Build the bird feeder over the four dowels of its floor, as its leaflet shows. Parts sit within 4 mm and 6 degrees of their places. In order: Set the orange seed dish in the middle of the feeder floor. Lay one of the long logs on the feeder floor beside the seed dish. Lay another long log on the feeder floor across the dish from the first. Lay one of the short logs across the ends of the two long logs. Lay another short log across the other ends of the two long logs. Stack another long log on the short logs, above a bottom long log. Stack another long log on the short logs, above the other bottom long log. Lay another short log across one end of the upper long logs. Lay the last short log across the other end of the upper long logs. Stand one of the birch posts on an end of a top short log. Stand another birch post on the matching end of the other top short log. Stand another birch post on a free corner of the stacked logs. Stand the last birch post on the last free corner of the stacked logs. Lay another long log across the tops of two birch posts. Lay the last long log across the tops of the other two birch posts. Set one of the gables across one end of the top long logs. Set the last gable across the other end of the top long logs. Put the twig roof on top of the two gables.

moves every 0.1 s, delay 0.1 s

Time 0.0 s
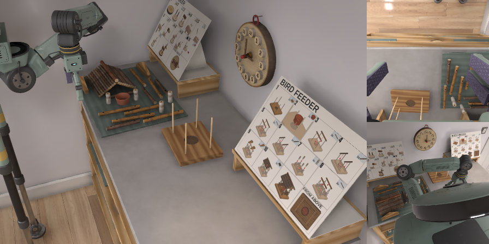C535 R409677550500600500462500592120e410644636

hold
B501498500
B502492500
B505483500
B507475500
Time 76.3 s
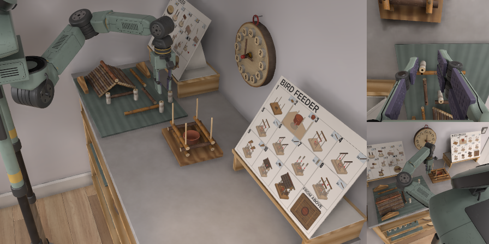C535 R479702601500600500409500460031e399654641

R484528543500498500500
R483528543
R483528544501498500500
R483528544
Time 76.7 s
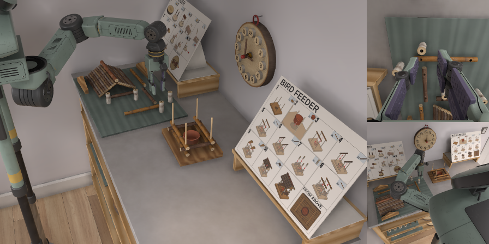C535 R472714620500600500410500457031e386661647

R484528543500498500500
R484527541
R486523537
R488519530501499501500
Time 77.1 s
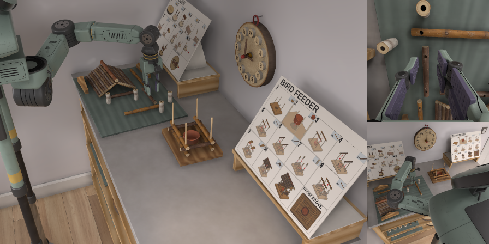C535 R465725638501600499411500455031e375668651

R492513521
R496508513
R498503506
hold
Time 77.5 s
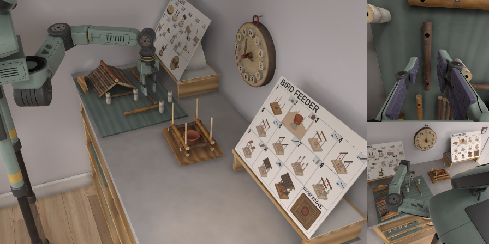C535 R461731647500600500411500454031e371672651

hold
hold
R500504499
R500509499
R500512500
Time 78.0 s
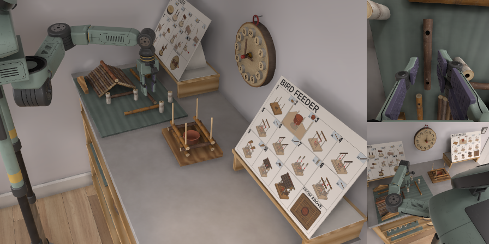C535 R461732648500600500411500454031e371672651

R501513500
R501510500500500499500
R500506500
hold
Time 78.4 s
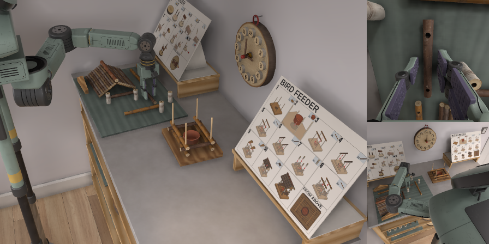C535 R461737647500600500411500454031e371674652

R500501500
R500501500500500500477
hold
hold
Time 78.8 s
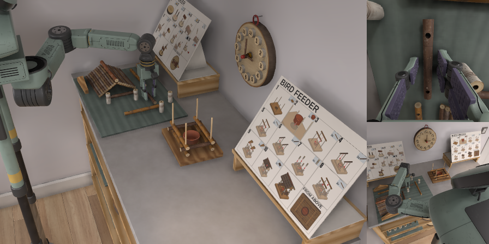C535 R461738648500600500411501454030e371675652

hold
hold
hold
hold
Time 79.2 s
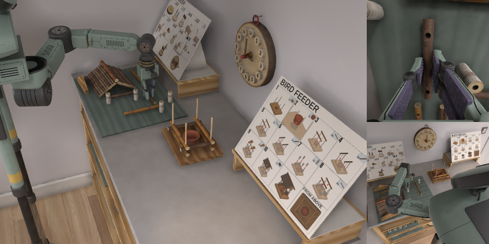C535 R461738648500600500411501454014e371675652

hold
R501492499500499500500
R502481497
R505466491500496500500
R508456484500493500500
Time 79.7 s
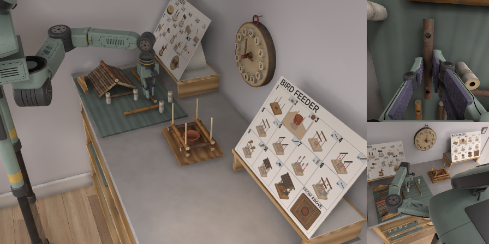C535 R462734647500600500411500453014e371673652

R513454474500489501500
R518459466500486501500
R522466459500484500500
R524471455500482500500
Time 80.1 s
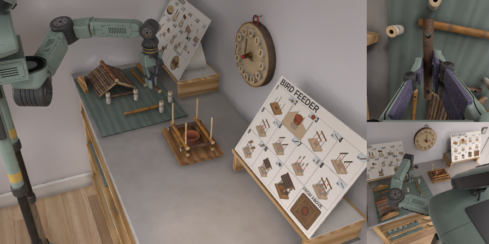C535 R467717637500600501419500441014e377663649

R524476455499481500500
R525477454499481500500
R524477454500481499500
R524476454500481499500
